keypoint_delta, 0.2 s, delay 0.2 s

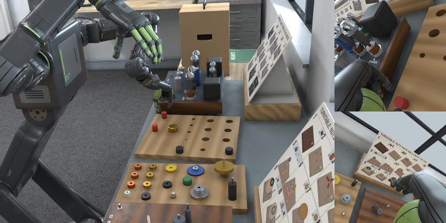R -94 283 938, 0 100 0, 92 0 -39, 96, tips 15 -12 123, 21 106 124, 4 106 125, -13 107 122, -28 104 102. L -60 668 1467, 1 100 -1, -79 0 -61, 21, tips 15 -22 124, 15 -71 125, 6 -43 74, -10 -40 66, -22 -39 60. Base. Camera 735, -3 42 91, 100 7 0

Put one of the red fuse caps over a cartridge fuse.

R500500500500500500500500500 L499518500501500506498500495t500500500i500500500m500500500r500500500l500499499 B500500500
